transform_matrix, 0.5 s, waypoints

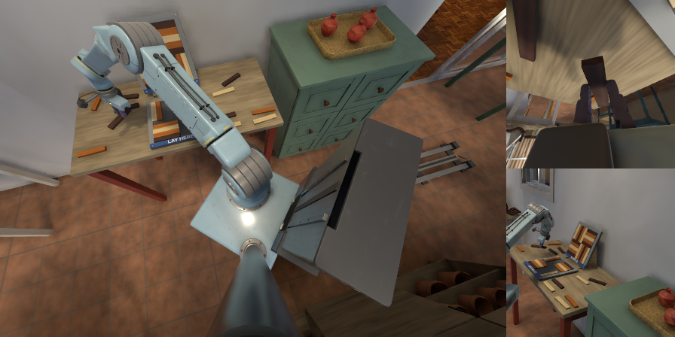R 725 -25 88, 7 25 -96, -100 -1 -8, 22. Camera -33 135 685, 17 -32 -93, -88 -48 0
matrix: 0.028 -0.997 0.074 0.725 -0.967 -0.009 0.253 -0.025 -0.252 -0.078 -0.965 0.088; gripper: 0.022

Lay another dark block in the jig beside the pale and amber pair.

matrix: 0.521 -0.853 -0.010 0.656 -0.812 -0.500 0.301 -0.137 -0.262 -0.149 -0.953 0.082; gripper: 0.000
